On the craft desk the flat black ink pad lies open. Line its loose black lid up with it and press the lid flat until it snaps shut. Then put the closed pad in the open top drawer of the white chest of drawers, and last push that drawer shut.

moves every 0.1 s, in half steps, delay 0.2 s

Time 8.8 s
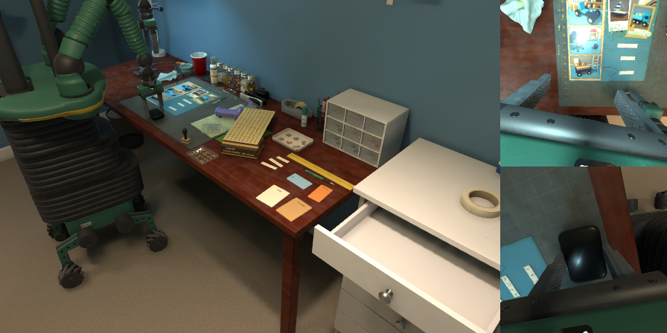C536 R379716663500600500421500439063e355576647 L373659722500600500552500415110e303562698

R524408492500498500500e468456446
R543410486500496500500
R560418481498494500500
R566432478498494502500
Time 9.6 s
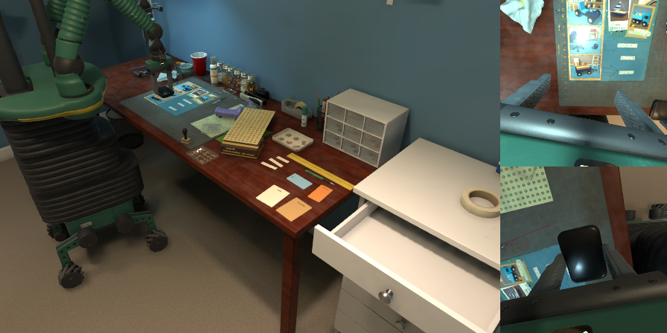C536 R397685658500600501425500434063e347563629 L372659722500600500552500415110e303562698

hold
hold
hold
hold
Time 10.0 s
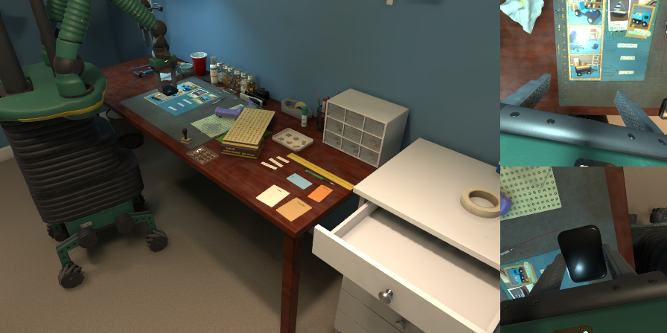C536 R400683657500600500425500433063e348563629 L372659722500600500552500415110e303562698

B500499500
B500496500
R498496498 B501491500
B501487500
B501482500
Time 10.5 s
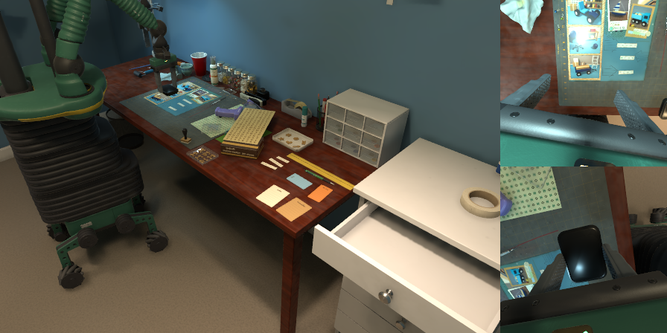C536 R401683656501600499425500433063e349563628 L373659722500600500552500415110e304562697

B502478500
B502474500
B502470500
B503465501
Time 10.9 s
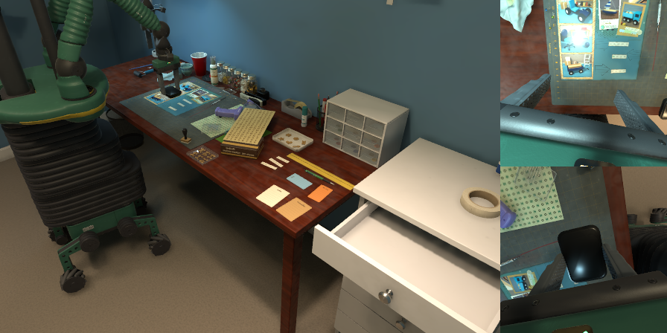C536 R406683649501600499425500434063e353563622 L378659715500600500552500415110e308562691

B503461501
B503458500
B504454500
B504450500
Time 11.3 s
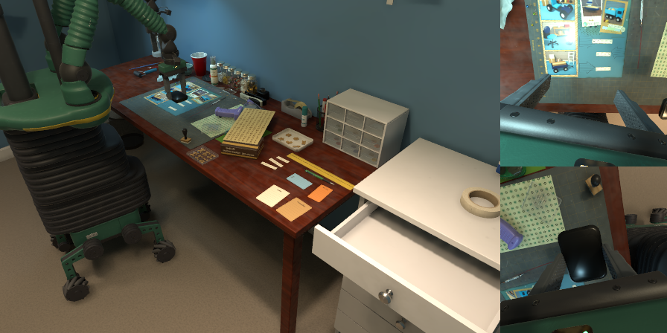C536 R415683636500600499425500433063e362563610 L387659702500600500552500415110e317562678

B504447500
B504445500
B504442501
B505439501
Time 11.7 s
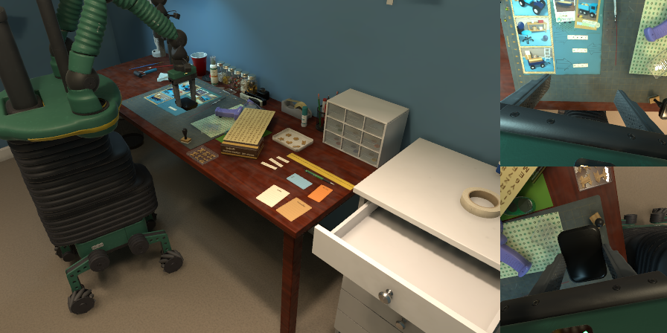C536 R429683618500600499425500433063e375563592 L401659683500600500552500415110e330562661

B505436500
B505434500
B505432501
B505431501
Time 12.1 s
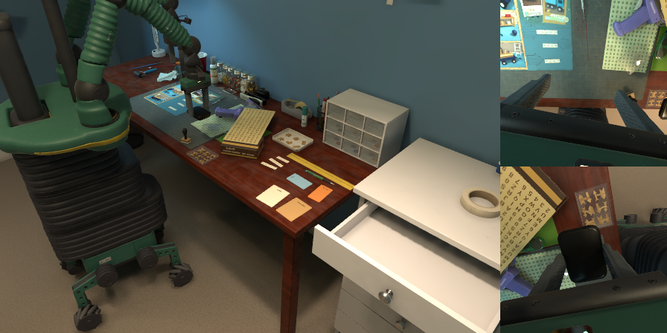C536 R445683596500600499426500433063e391563570 L417659661500600500553500415110e346562639

B505430500
B506429500
B506428500
B506427500
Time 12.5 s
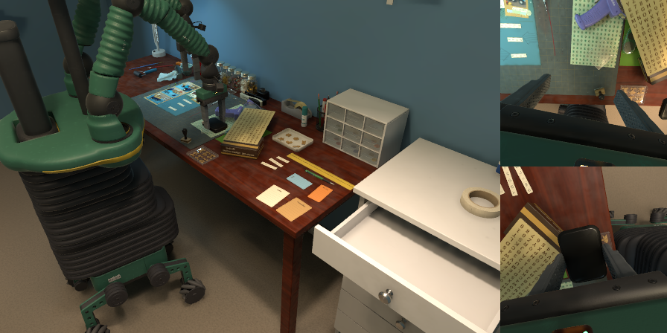C536 R464683570500600500426500433063e409563545 L435659635500600500553500415110e364562614

B505427501
B505427501
B506427500
B506428500
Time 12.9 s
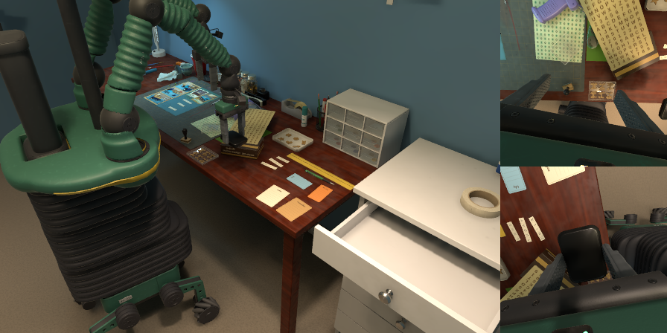C536 R483683544500600500426500433063e429563519 L454659609500600500553500415110e383562587

B505429501
B505430501
B505431500
B505433500
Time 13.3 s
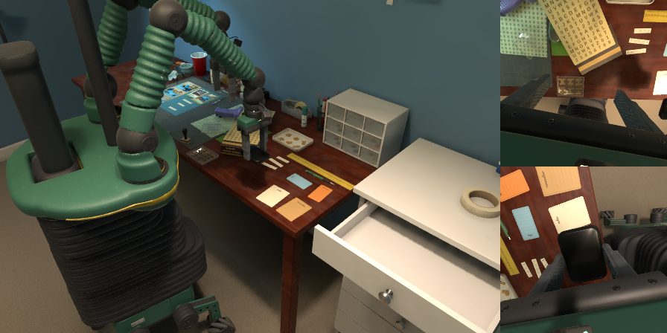C536 R502683518500600500426500433063e448563493 L474659583500600500553500415110e402562561

B505435500
B505438500
B505440501
R496496501500500500500 B505442501
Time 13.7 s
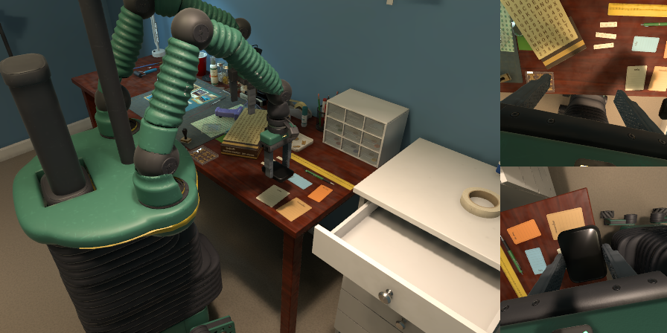C536 R520683494500600500426500433063e466563468 L491659559500600500553500415110e420562537

B504445500
B504449500
B504452500
B503455500
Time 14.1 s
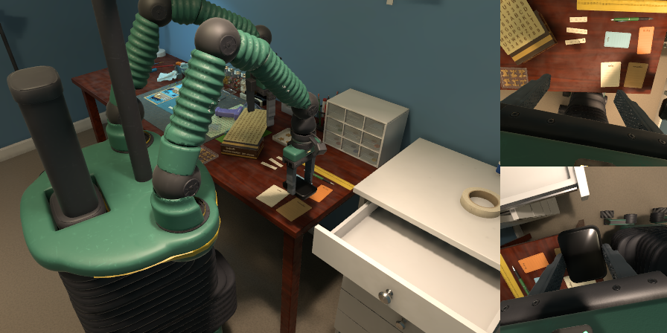C536 R535683473500600500426500433063e481563447 L506659538500600500553500415110e436562516

B503459500
B503463500
B502467501
B502471501
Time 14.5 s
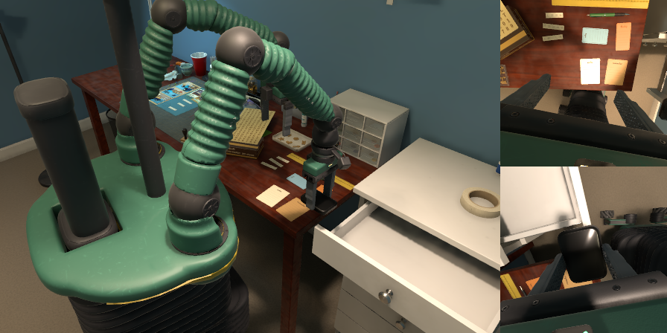C536 R547683458500600500426500433063e493563431 L518659523500600500553500415110e448562499

B502476500
B502480500
B501484500
B501488500
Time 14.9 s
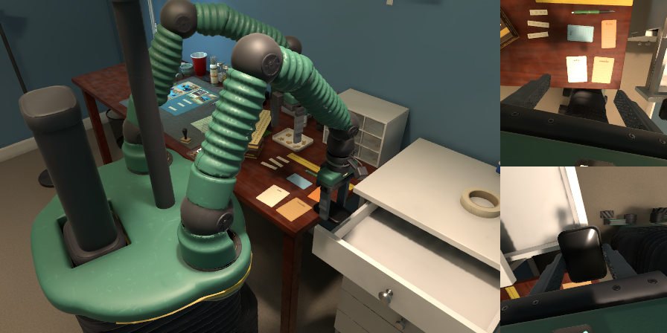C536 R554683448500600500426500433063e501563420 L525659513500600500553500415110e455562489

B501493500
hold
hold
hold
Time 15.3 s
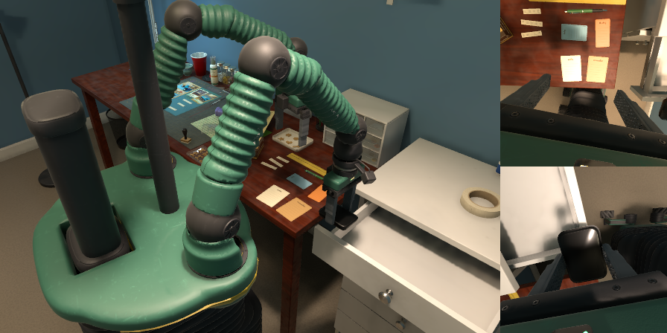C536 R557683444500600500426500433063e505563416 L528659509500600500553500415110e459562484

hold
hold
hold
R507498497500492500500
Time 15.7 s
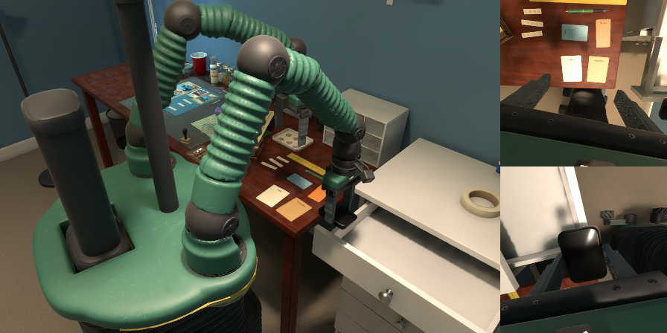C536 R556683445500600500426500433063e505563416 L527659510500600500553500415110e459562484

R513498494500484500500
R522496489500476500500
R526496488500468500500
R531498485500464500500
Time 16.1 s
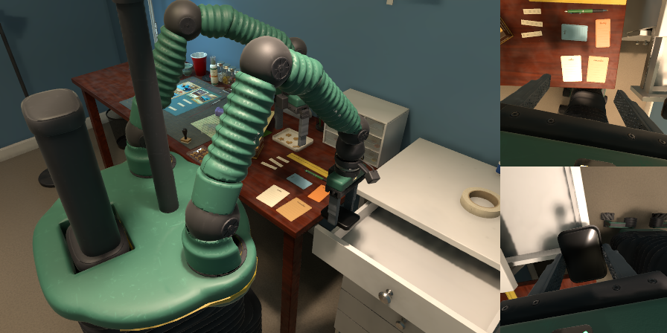C536 R559683444500600500432500427063e506563416 L528659510500600500553500415110e459562484

R533500485500464498500
R533498485500464498500
R533498485500464500500
R533498485500464500500
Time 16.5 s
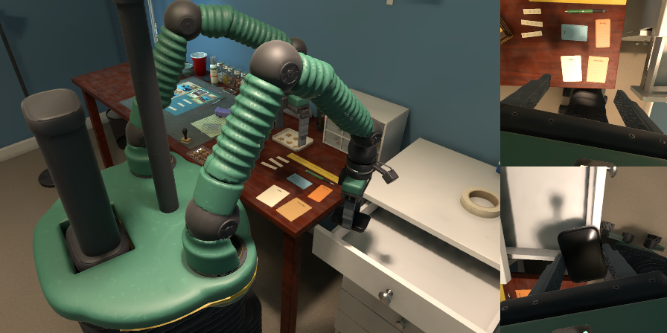C536 R566683441500600500454500411063e510565415 L528659510500600500553500415110e459562484

R532498487500464500500
R532498487500464500500
R533498485500464498500
R531498485500464498500
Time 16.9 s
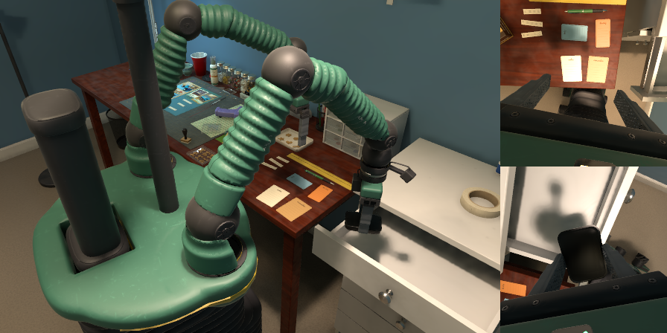C536 R573684438500600500480500402063e515567414 L528659510500600500553500415110e459562484

R531496485500464500500
R533496485500464500500
R532498487500464500500
R533498485500464500500
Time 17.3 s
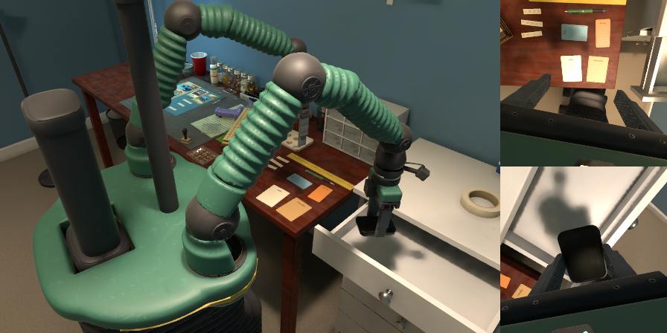C536 R581684435500600500507500400063e520569412 L528659510500600500553500415110e459562484

R531498485502464498500
R533498485500464498500
R532498487500464500500
R532498487500464500500
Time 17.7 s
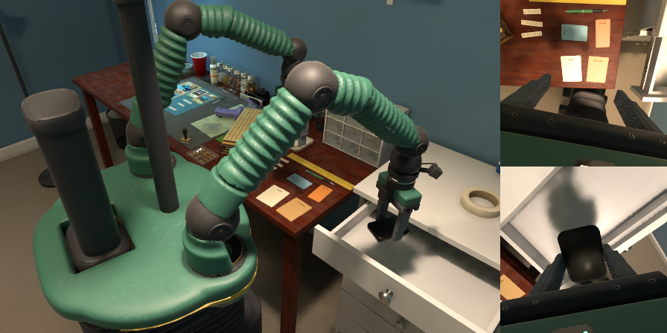C536 R588684431500600500534500406063e526572409 L528659510500600500553500415110e459562484

R530498487500464498500
R528498486500468498500
R522496489500474500500
R515496492500480500500
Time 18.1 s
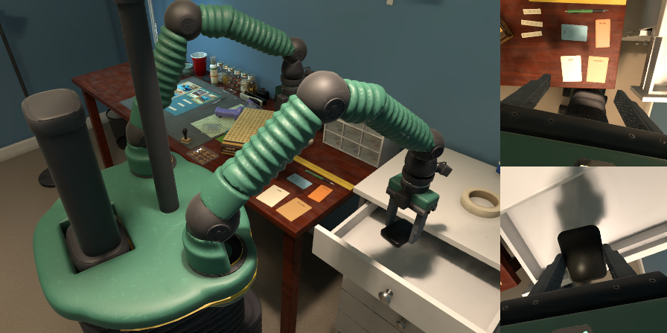C536 R595685429500600500558500419063e531576407 L528659510500600500553500415110e459562484

R511498494500486498500
hold
R500496500500498500500
hold
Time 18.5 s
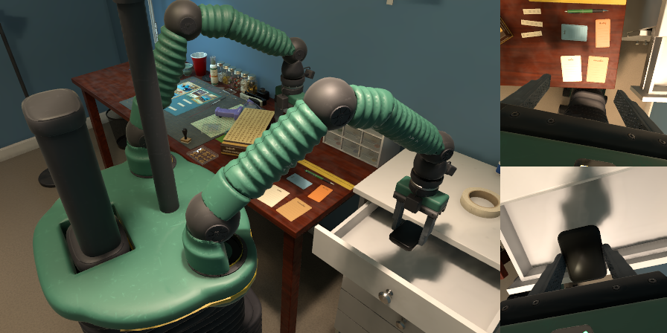C536 R599685427500600500569500427063e534578405 L528659510500600500553500415110e459562484

R496496501
R496500501
R501516506
R506538511
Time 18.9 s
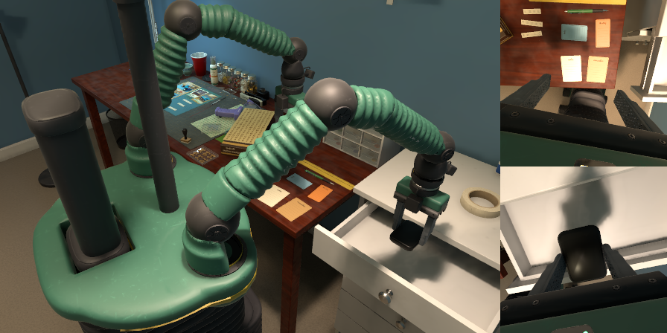C536 R599685427500600500569500428063e534579405 L528659510500600500553500415110e459562484

R509560518
R511576520
R510582516
R507582509
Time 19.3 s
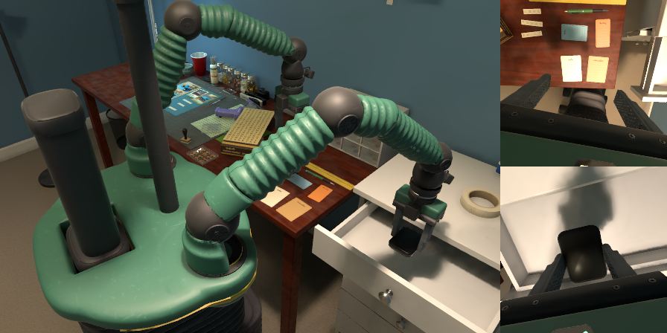C536 R601695430499600500569501428063e538584407 L528659510500600500553500415110e459562484

R501570504
R498554502
R496536501
R498524500
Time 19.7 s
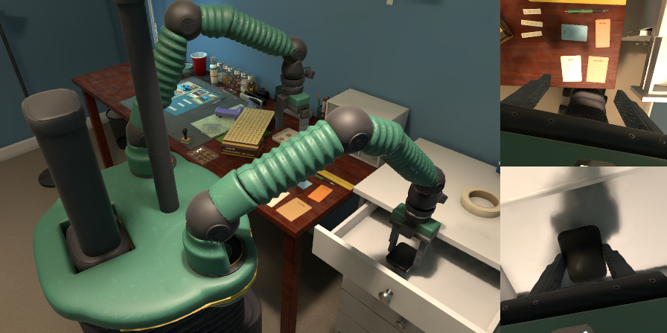C536 R603712432499600500569501427063e544595410 L528659510500600500553500415110e459562484

R498518500
R498516500
hold
R496506499
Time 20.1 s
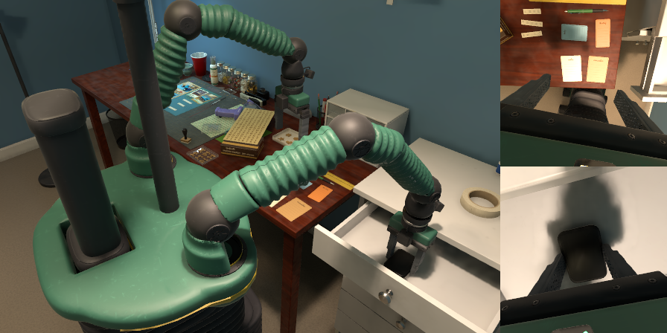C536 R603718432500600500569500427063e546599411 L528659510500600500553500415110e459562484

hold
hold
R496506499500500500521
hold
hold
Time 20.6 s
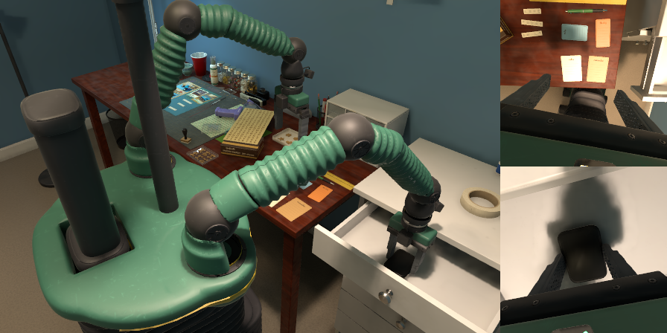C536 R603718432500600500569500427063e547599411 L527659510500600500553500415110e459562484

hold
R496478499
R496452501
R496426499500500498500
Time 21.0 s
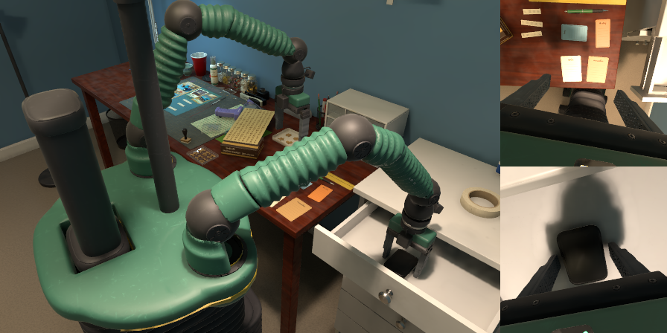C536 R603720432500600500569500427084e547600411 L528659510500600500553500415110e459562484

R495406495503500496500
R481408479507500493500
R463426454512500490500
R448450433514500488500
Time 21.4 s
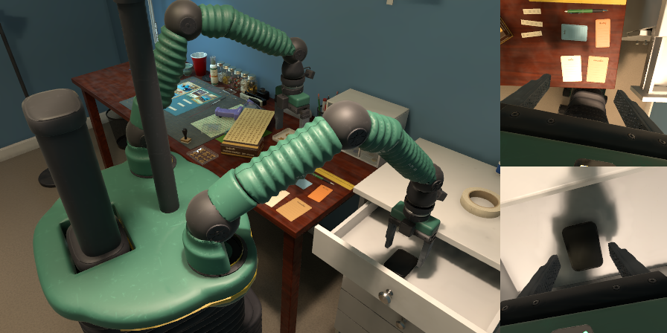C536 R602706431502600501569500427084e542590409 L528659510500600500553500415110e459562484

R438474419514500486500
R434490415514500486500
R434496415514500488500
R440510420514500486500
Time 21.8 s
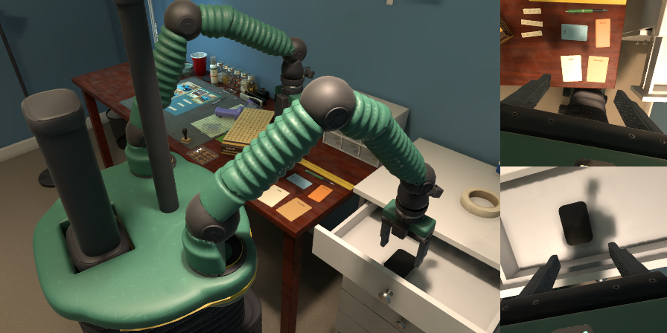C536 R592695418512599511569500428084e530573396 L528659510500600500553500415110e459562484

R448534429517500484500
R467556452517500484500
R490574484514500486500
R505572505512502488500
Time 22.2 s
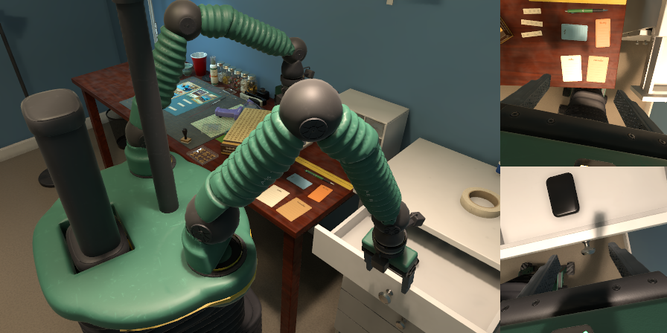C536 R580698401523595522569500428084e522569376 L528659510500600500553500415110e459562484

R509556509507502491500
R505532507505500495500
R499512504
hold
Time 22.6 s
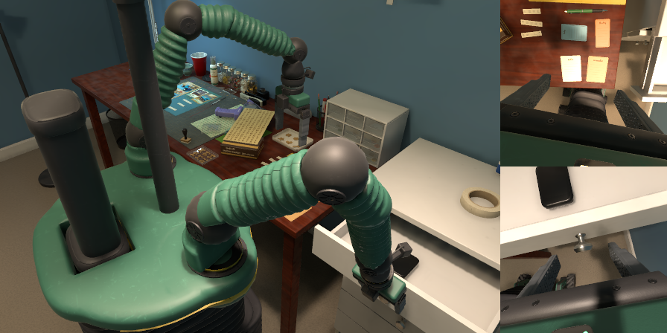C536 R580713400531590530569500427084e529582358 L528659509500600500553500415110e459562484

hold
hold
R510496512
R523496524
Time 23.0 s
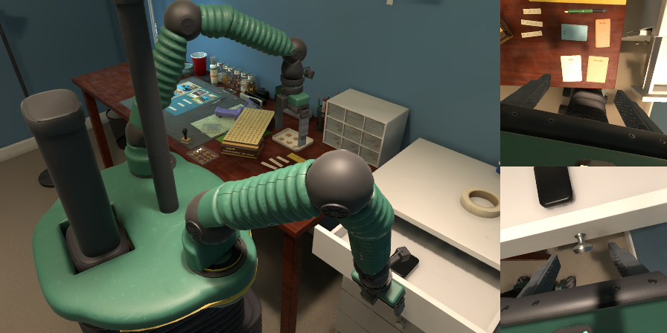C536 R580715400532590531569501427084e530585356 L528659510500600500553500415110e459562485

R528496529
R532496529
R539496538
R553496551
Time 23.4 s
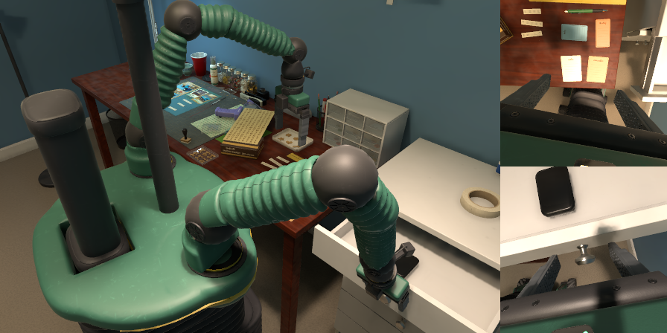C536 R584715404531590531569501427084e533585360 L528659510500600500553500415110e459562484

R562496560
R567496565
R568496567
R568494567
